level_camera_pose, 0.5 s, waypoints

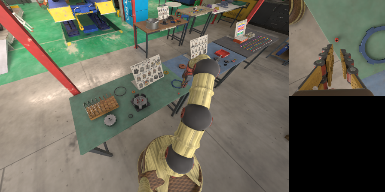R 415 782 702, 0 100 -2, -10 2 100, 15. Base. Camera 928, 0 81 59, 100 0 0
R604695425500600498490502600015 B500500500

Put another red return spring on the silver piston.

R603715425500600499490501600015
